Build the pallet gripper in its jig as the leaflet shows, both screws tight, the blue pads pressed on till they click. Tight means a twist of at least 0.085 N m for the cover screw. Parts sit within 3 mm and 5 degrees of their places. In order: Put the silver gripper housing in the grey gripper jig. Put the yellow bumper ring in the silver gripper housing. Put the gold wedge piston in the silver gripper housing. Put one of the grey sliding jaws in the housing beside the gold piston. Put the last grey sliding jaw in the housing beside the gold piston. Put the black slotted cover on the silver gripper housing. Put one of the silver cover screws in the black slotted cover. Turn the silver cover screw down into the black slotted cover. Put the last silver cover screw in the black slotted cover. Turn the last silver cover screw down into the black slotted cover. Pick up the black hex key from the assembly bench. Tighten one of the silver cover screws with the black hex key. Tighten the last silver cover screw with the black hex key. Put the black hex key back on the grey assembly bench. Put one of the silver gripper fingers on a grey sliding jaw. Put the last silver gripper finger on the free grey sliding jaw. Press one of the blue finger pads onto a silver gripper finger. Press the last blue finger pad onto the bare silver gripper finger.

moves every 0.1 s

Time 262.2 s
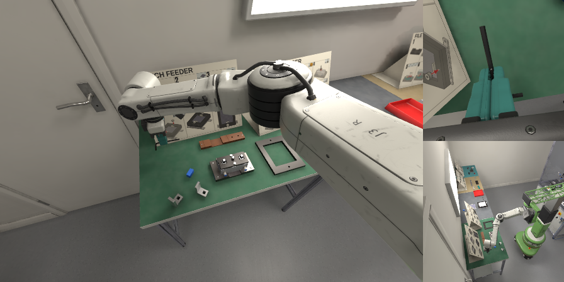C551 R456615346500600500530500405005e532538311 E478550

R504493494499471500500e506495503
R504499493500469500500e508498502
R504500493500468500500e507499502
R504500493500468500500e507499502
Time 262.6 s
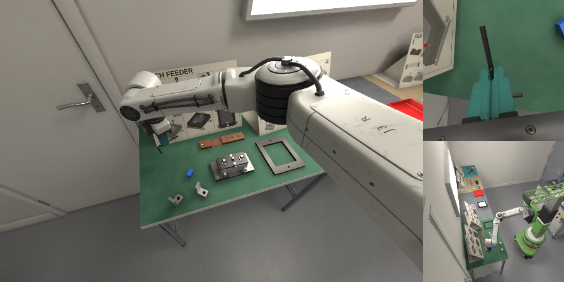C551 R458615344500600500569500428005e535536312 E478550

R503502493500468500500e507500501
R503515493500472500500e502507500
R503529495500477500500
R502537497500486500500
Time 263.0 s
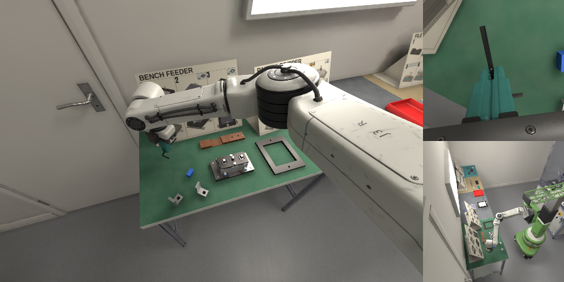C551 R459623341500600500591500459005e536539311 E478550

R501537499
R500532499
R500523499
R500515500e496506497
